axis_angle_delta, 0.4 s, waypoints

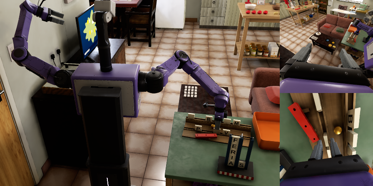R 195 -630 67, 0 0 -100, 98 -18 0, 27. L 480 378 652, 37 -82 -43, -93 -34 -13, 94. Base. Camera -1214 -348 1148, 85 12 -52, 12 -99 -3

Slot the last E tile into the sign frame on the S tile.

right position: 0.0 0.0 -2.3
left position: 0.0 0.0 0.0
base: 0.0 0.0 0.0
